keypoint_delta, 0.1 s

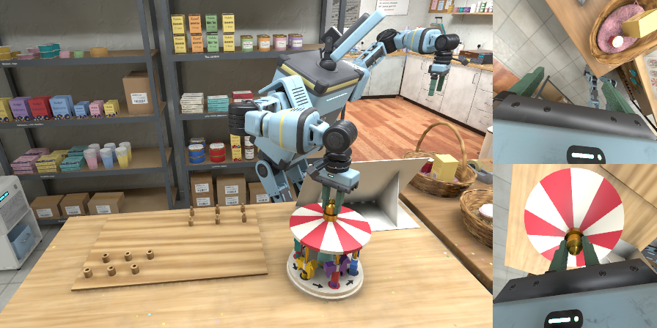R 224 490 732, -1 100 1, -71 -1 71, 27. L 861 347 1451, 0 100 0, -69 0 -72, 110. Base. Camera 727, -1 44 90, 100 2 0

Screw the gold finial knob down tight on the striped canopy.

R501500499473500513526500484 L500500500 B500500500
